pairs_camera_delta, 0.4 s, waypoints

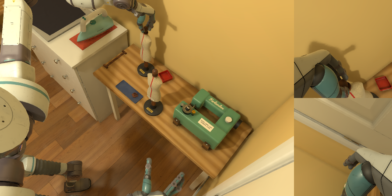R 73 291 887, 41 -83 37, 91 34 -22, 119, tips 21 -14 152, 30 130 154, 6 130 155. L -7 -383 1186, -1 53 85, -76 55 -34, 17, tips 22 -38 153, 34 -75 155, 9 -77 154. Base. Camera 1930, 0 -53 -85

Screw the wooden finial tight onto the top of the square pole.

R: position x=+1 y=+0 z=+0 rotation rx=+0.0 ry=+0.0 rz=+0.1 thumb thumb_x=+0 thumb_y=+0 thumb_z=+0 | L: position x=+0 y=+1 z=+3 rotation rx=-0.3 ry=+15.6 rz=+24.6 grip=-15 thumb thumb_x=+0 thumb_y=-7 thumb_z=-1 index index_x=-1 index_y=+4 index_z=-1 middle middle_x=+0 middle_y=+3 middle_z=-1 | base forward=+1 left=+0 turn_left=+0.0
